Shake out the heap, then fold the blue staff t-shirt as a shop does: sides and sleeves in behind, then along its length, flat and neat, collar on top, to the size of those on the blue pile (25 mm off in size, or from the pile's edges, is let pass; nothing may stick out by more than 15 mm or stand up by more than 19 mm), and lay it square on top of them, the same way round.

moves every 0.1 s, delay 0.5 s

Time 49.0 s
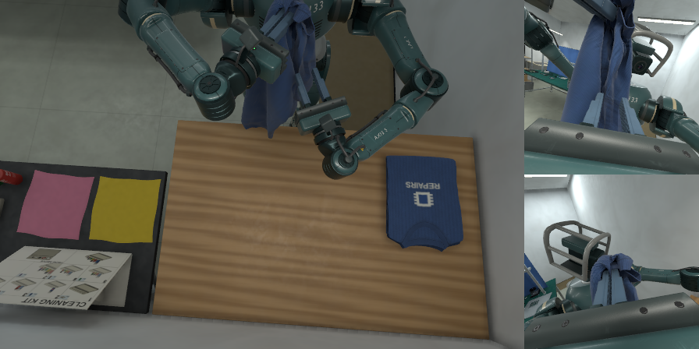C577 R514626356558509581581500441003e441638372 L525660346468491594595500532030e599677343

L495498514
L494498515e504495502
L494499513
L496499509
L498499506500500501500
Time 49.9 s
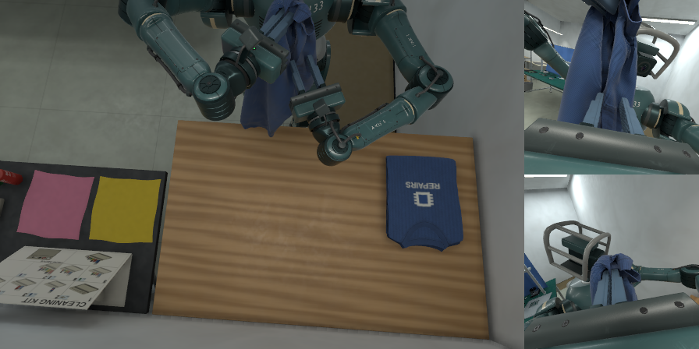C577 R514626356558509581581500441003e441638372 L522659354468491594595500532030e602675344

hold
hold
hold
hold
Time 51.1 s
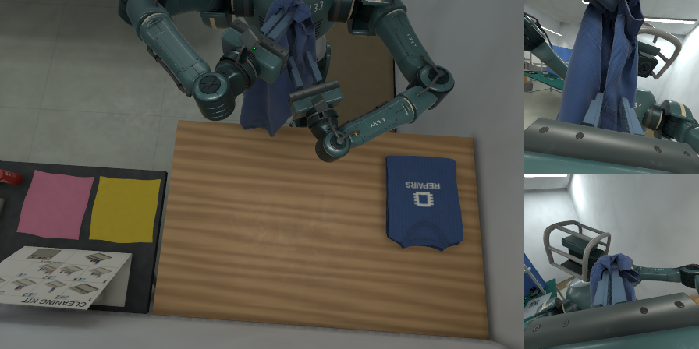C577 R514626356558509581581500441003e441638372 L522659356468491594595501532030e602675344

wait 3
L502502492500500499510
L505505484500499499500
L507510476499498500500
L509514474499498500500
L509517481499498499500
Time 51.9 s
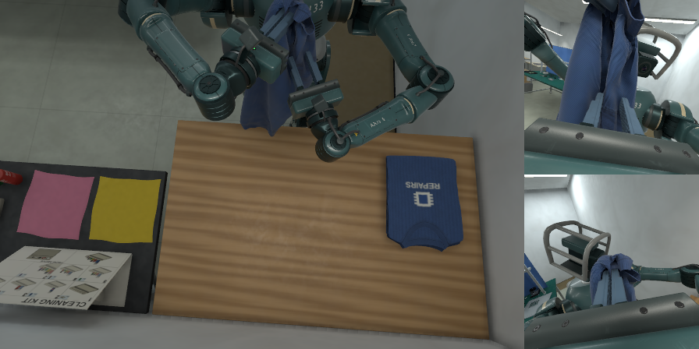C577 R514626356558509581581500441003e441638372 L522659356468491594595501532030e602675344

L509519490
L509521496499499499500
L509524499499499500500
L508526501499498500500
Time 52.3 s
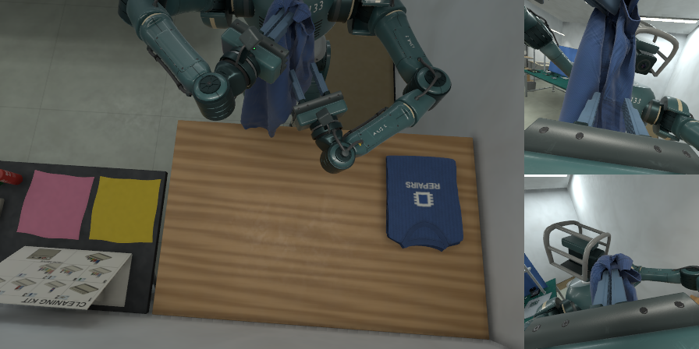C577 R514626356558509581581500441003e441638372 L524661350466492594594500534040e601677344

L507528501
L507531501499499499500e509510503
L507534502499499499500e509511503
L506536502499498500500e508512502
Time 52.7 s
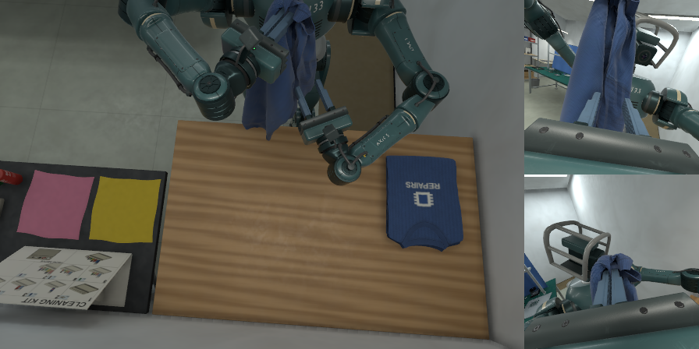C577 R514626356558509581581500441003e441638372 L528669344464493593593499536040e602681344

L505536503e508514504
L503531503499499499500
L502523502
L501512502499500500500
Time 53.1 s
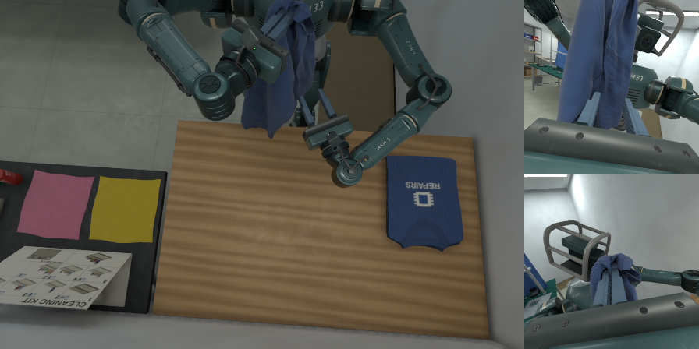C577 R514626356558509581581500441003e441638372 L531683344462495592592499538040e606686345

hold
L500500500
hold
hold
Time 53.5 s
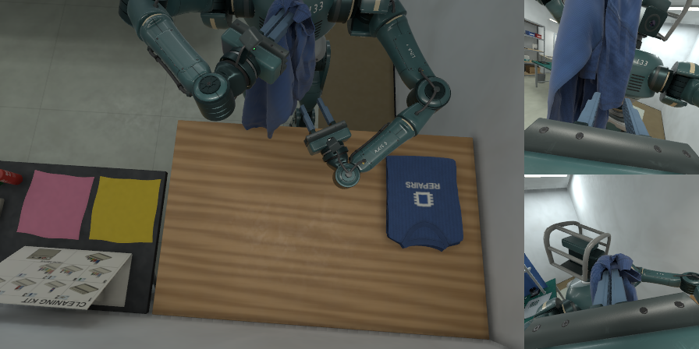C577 R514626356559509581581500441003e441638372 L533698345460496591591499540040e610692346

hold
hold
hold
hold
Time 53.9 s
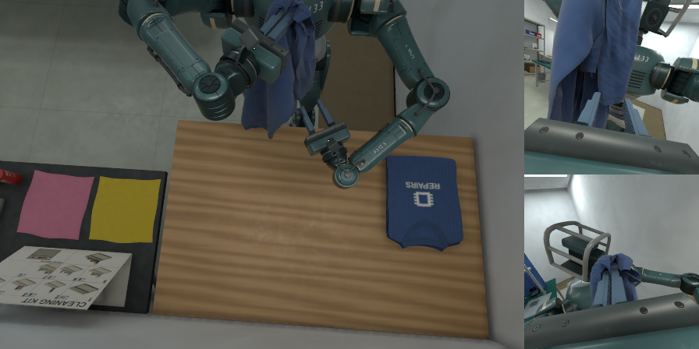C577 R514626356558509581581500441003e441638372 L533700346460496591592500540040e610693346

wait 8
L497500504
L494500508
L491499511
L490499514
L489499517500499500500
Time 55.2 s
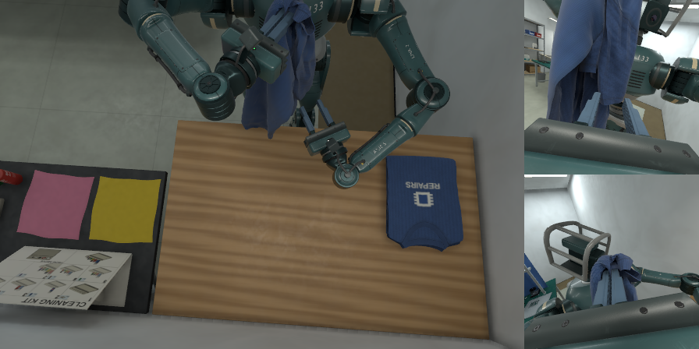C577 R514626356558509581581500441003e441638372 L533700345460496591592500540040e610693346

L490499517
L491499517
L492500517
L494500515
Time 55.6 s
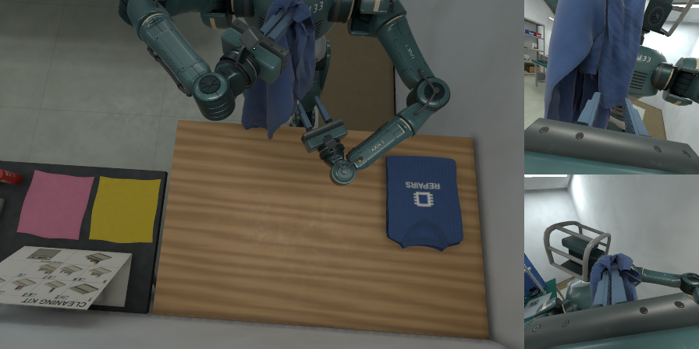C577 R514626356558509581581500441003e441638372 L531700348460496592592500540040e610693346

L496499511
L498499505
L499500501
hold
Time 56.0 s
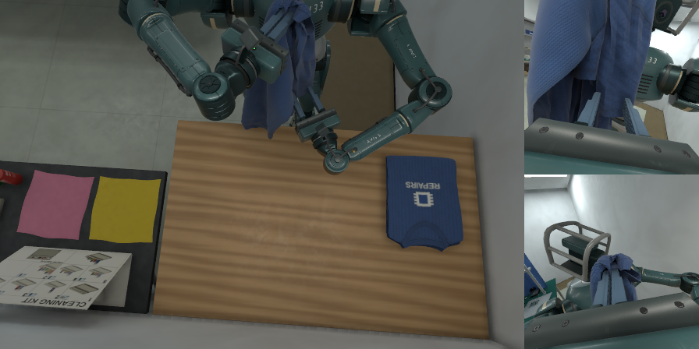C577 R514626356558509581581500441003e441638372 L527699356459496591591500541040e611693347

hold
hold
hold
hold
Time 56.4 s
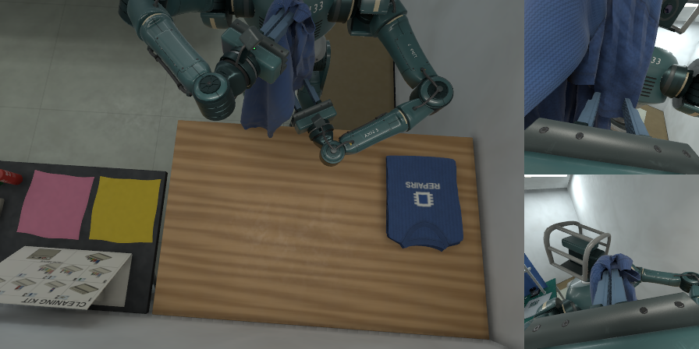C577 R514626356558509581581500441003e441638372 L525699361459496591591500541040e612693347

hold
hold
hold
hold
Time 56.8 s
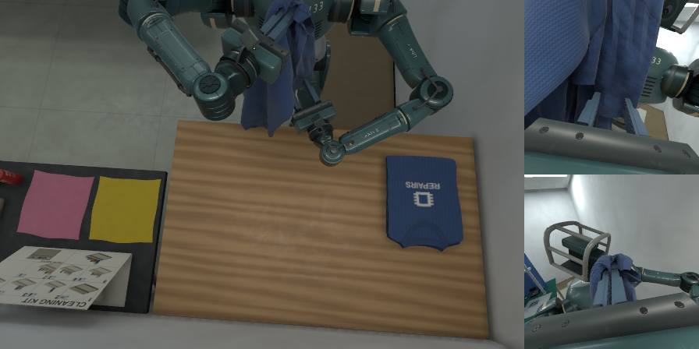C577 R514626356558509581581500441003e441638372 L525699361459496591591500541040e612693347

hold
hold
hold
hold
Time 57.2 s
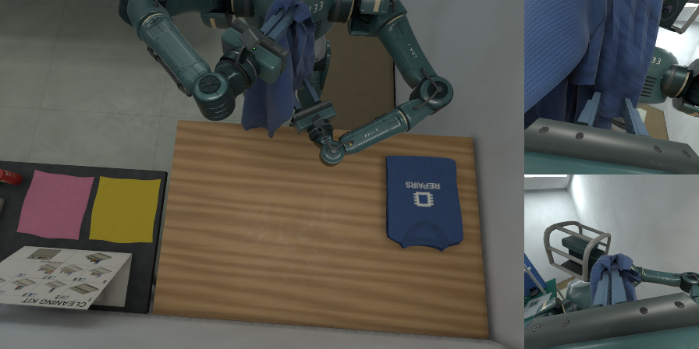C577 R514626356558509581581500441003e441638372 L525699361459496591591500541040e612693347

hold
hold
hold
hold
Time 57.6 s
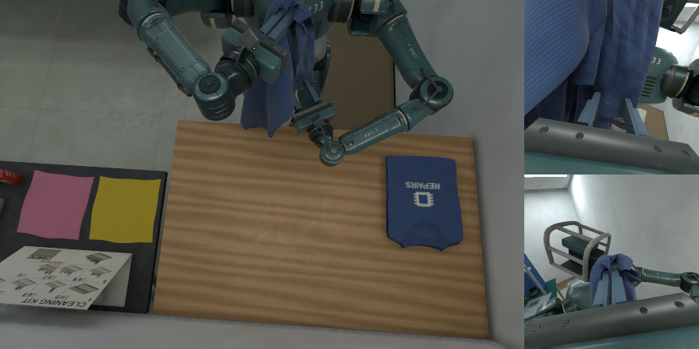C577 R514626356558509581581500441003e441638372 L525699361459496591591500541040e612693347

L500500500499500500524
L499500500
L498500499
L498500499
L498500499
L498500499
hold
L499500500
hold
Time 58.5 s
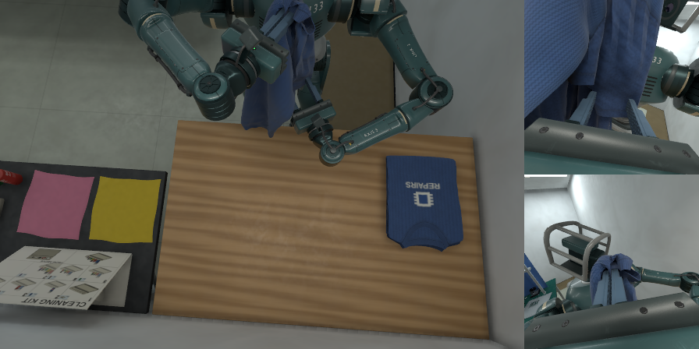C577 R514626356558509581581500441003e441638372 L524699361459497591591500541058e612693347

hold
hold
hold
L503500499500501501540
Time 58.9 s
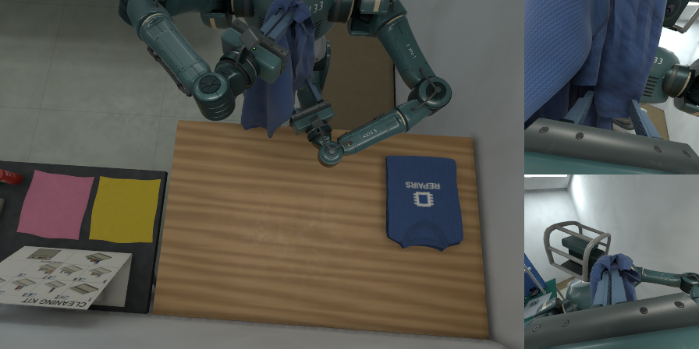C577 R514626356558509581581500441003e441638372 L523699360459497591591500541064e611693347

L507500497500501501540
L510500496500500500539
L511500497
L509500498
L506500499
L503500500
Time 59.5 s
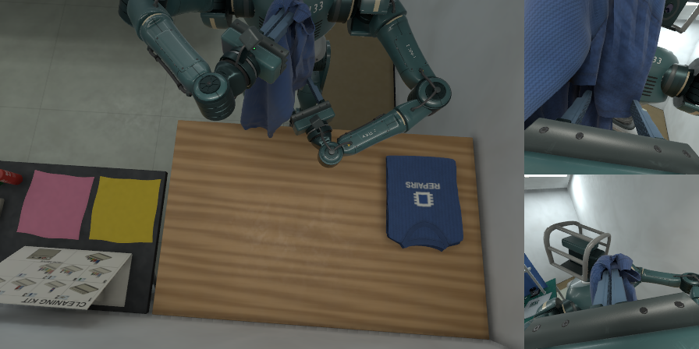C577 R514626356558509581581500441003e441638372 L524699360460497592592501540073e611693347

L501500502
L500500504
L499500505
L498500507
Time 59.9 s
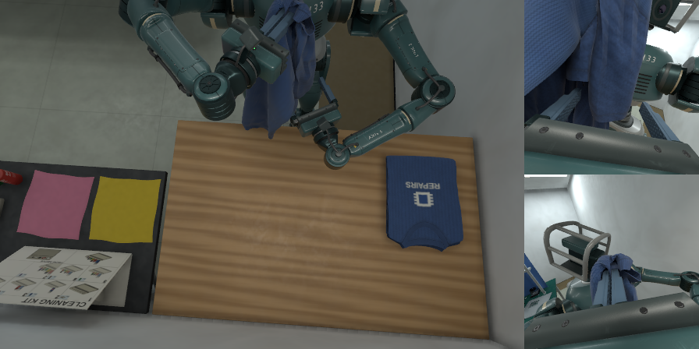C577 R514626356558509581581500441003e441638372 L528699359460497591591500540104e613693348

L497499508
L497499510
L495499512
L493500513
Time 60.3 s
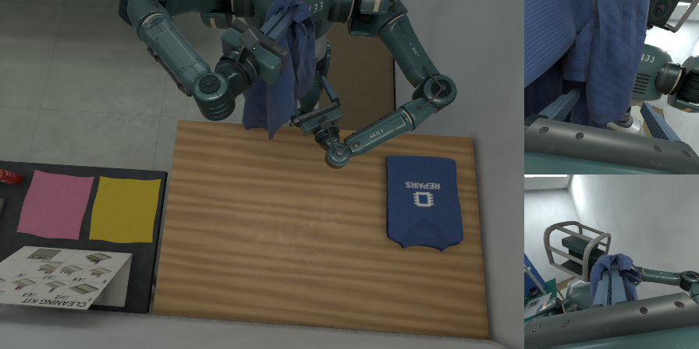C577 R514626356558509581581500441003e441638372 L529699359460497591592500540108e614693348

L492500514e498498499
L493499512e498498499
L494499509e498499499
L496500505e498501499
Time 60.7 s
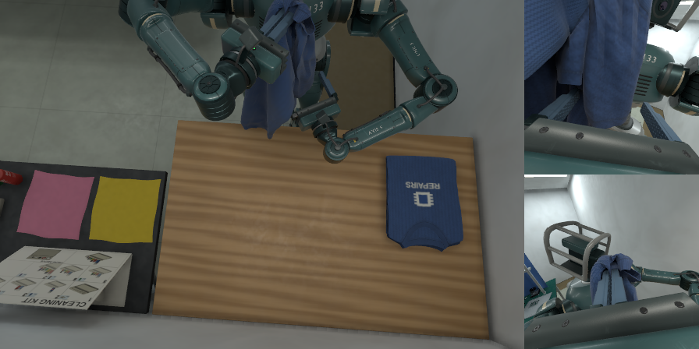C577 R514626356558509581581500441003e441638372 L527699364460497591592500540108e615693349

Le500500500
hold
hold
hold
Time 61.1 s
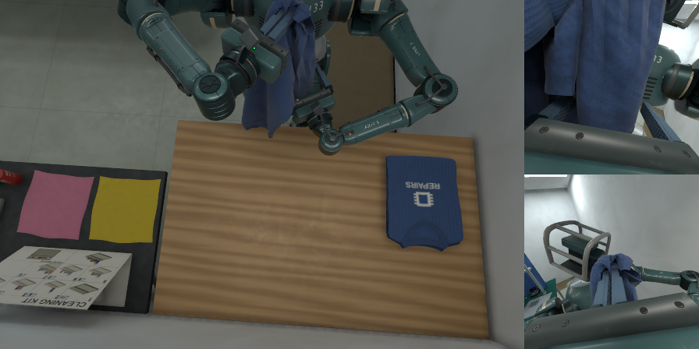C577 R514626356558509581581500441003e441637372 L525699369460497592592500540108e615693349

hold
hold
hold
hold
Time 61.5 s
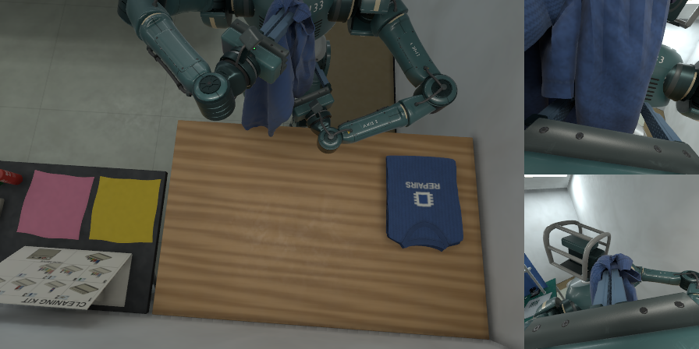C577 R514626356558509581581500441003e441637372 L524699370460497591592500540108e615693349

hold
hold
hold
hold
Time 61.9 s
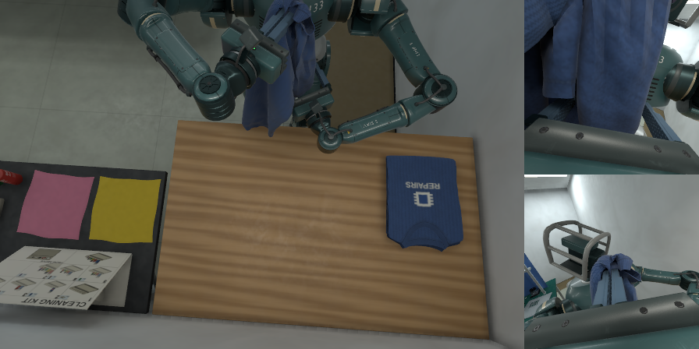C577 R514626356558509581581500441003e441637372 L524699370460497591592500540108e615693349

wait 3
L500500500501500500460
L500500500501500500460
L500500500500500500460
L500500500500500500460
L500500500500500500460
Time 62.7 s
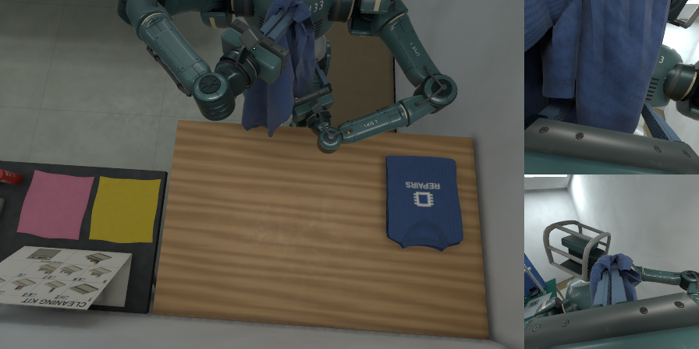C577 R514626356558509581581500441003e441637372 L524699370460497591592500540108e615693349

L500500500500500500460
L500500500500500500490
L500500500500500500490
L500500500500500500490
